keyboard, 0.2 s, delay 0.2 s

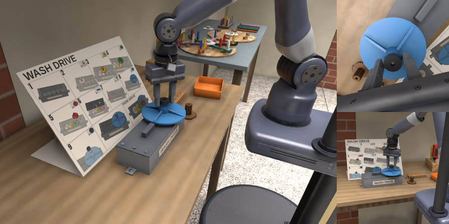R 3 368 689, 0 100 0, -89 0 -46, 39. Base. Camera 493, 2 51 86, 100 -4 0

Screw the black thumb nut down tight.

> q18
